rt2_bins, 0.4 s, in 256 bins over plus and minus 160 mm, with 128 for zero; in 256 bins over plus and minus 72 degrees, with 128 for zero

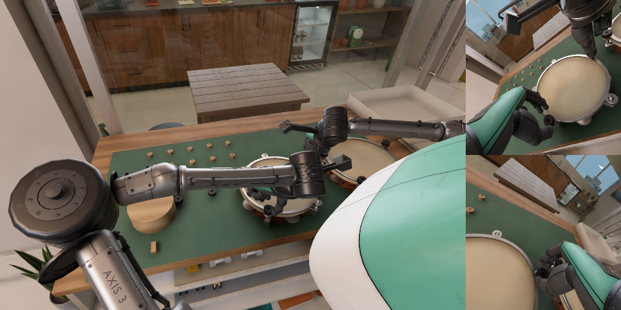R 605 -120 83, 0 -1 -100, 92 -39 0, 16, tips 15 31 124, 23 60 125, 5 64 125, -10 42 57, -22 41 52. L 469 50 98, 1 1 -100, -98 -20 -1, 32, tips 15 -23 124, 24 -70 126, 7 -70 125, -10 -40 66, -21 -39 59. Base. Camera 112 214 569, 75 -16 -64, -22 -98 -1

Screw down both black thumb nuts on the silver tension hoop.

0 128 128 136 128 128 130 210 127 109 134 129 134 129 128 137 131 128 128 128 128 128 128 126 129 115 127 129 126 222 128 120 128 128 135 128 128 136 128 128 128 128 128 128 128 128 128 128
